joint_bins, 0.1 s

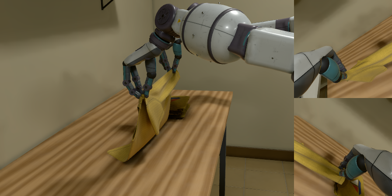R joints 107 32 -70 115 50 -98 73, 708 2 1061, 0 0 -100, 100 1 0, 0, tips 21 46 154, 32 62 155, 6 63 154. L joints 104 76 -67 114 68 -70 39, 707 418 1062, 1 1 -100, -100 0 -1, 0, tips 21 -43 154, 28 -62 154, 7 -62 154. Torso joints 428. Base. Camera 355 1431 1325, 30 -92 -26, -95 -30 -4

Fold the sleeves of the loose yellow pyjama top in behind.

130 127 130 128 131 125 128 0 128 128 128 128 128 128 128 128 128 130 128 131 128 131 124 126 0 128 128 128 128 128 128 128 128 128 128 128 128 128
